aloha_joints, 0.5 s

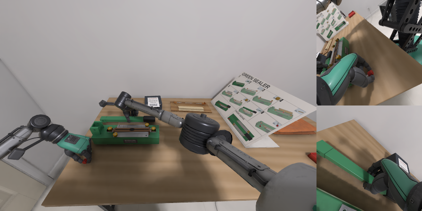R joints 77 -2 -74 50 32 -72 63, 656 47 31, -5 -1 -100, 99 -15 -4, 25, tips 15 26 125, 21 66 125, 4 66 125, -12 66 121, -28 64 109. L joints 42 52 -36 92 97 -91 -74, 435 241 17, -11 2 -99, 20 98 0, 8, tips 15 -32 124, 15 -64 125, 7 -45 62, -10 -42 56, -22 -41 51. Torso joints 231. Base. Head -12 29. Camera 152 -18 496, 78 -18 -60, -20 -98 3
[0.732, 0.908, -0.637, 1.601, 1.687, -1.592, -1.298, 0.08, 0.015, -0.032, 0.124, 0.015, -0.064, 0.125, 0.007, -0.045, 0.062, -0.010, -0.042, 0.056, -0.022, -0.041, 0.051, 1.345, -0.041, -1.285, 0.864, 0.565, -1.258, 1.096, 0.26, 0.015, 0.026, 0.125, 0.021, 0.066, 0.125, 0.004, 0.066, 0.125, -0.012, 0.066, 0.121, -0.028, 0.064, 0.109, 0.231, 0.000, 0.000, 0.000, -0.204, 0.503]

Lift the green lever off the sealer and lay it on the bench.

[0.762, 0.925, -0.614, 1.639, 1.716, -1.631, -1.249, 0.15, 0.015, -0.026, 0.124, 0.015, -0.067, 0.125, 0.006, -0.043, 0.072, -0.010, -0.040, 0.063, -0.021, -0.039, 0.055, 1.366, -0.037, -1.324, 0.860, 0.604, -1.247, 1.108, 0.11, 0.015, 0.040, 0.122, 0.021, 0.059, 0.123, 0.004, 0.061, 0.124, -0.012, 0.065, 0.121, -0.028, 0.064, 0.109, 0.231, 0.000, 0.000, 0.000, -0.204, 0.503]
